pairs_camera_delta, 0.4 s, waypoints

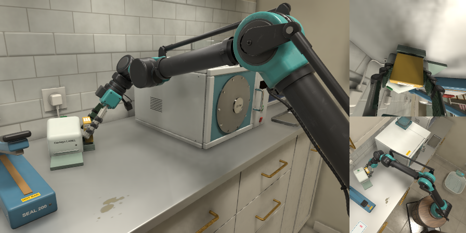R -301 43 865, -59 80 1, 38 29 -88, 69. Camera 1274, 2 -95 -31

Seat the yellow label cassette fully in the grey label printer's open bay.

position x=+0 y=+11 z=+3 rotation rx=+0.0 ry=+0.0 rz=-0.1 grip=-14
